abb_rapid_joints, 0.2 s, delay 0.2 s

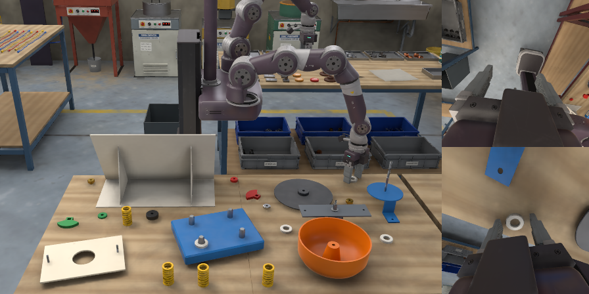R joints 12 70 4 85 0 22 41, 497 -283 17, 0 0 -100, -81 -59 0, 60. L joints 18 20 -5 115 0 49 -18, 400 301 333, 0 0 -100, 0 -100 0, 94. Torso joints 839. Base. Camera -109 -1802 914, 5 89 -45, 100 -5 2
T_ROB_R: MoveAbsJ [12.3,69.7,3.7,84.6,0.1,21.8,41.3], vmax, fine, tool0;
T_ROB_R: g_MoveTo 60.0;
T_ROB_L: MoveAbsJ [18.5,19.6,-4.6,115.5,0.0,49.5,-18.5], vmax, fine, tool0;
T_ROB_L: g_MoveTo 94.0;
Set_torso [839.0];
Set_base [0.0,0.0,0.0];

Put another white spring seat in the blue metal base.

T_ROB_R: MoveAbsJ [12.2,69.7,3.8,84.6,0.0,21.8,41.4], vmax, fine, tool0;
T_ROB_R: g_MoveTo 23.6;
Set_base [-0.2,0.2,0.0];
